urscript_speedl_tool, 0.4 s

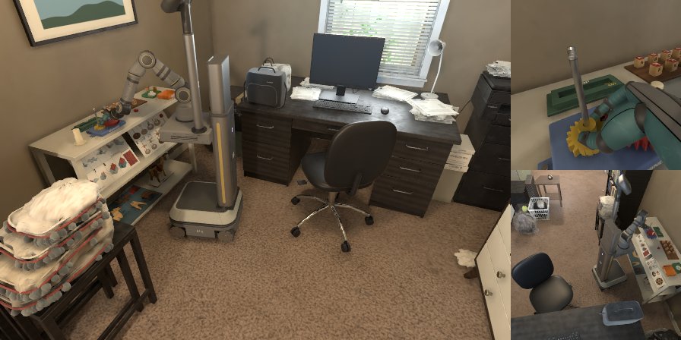R -936 792 1683, -71 63 -30, -39 0 92, 9, tips 13 24 104, 13 55 106, 6 38 53. Base. Camera 1644, 0 56 83, 100 0 0

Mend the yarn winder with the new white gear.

speedl(in_tool([0.102, 0.000, -0.084, 0.00, 0.00, 0.00]), a=5)
rq_move(255)
set_thumb([0.000, 0.000, 0.000])
set_index([0.000, 0.000, 0.000])
set_middle([0.000, 0.000, 0.000])
set_base([0.000, 0.000, 0.000])
